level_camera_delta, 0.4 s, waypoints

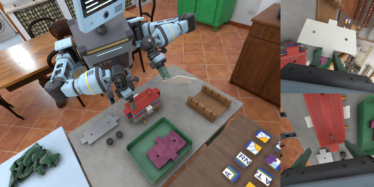R -172 672 559, 1 100 -1, 61 -2 -79, 110. L 62 583 638, 42 71 -57, 38 -71 -60, 35. Base. Camera 810, -11 73 67, 99 14 0

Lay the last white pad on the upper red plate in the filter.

R407525459500500500500 L407523508537558457490 B500500500
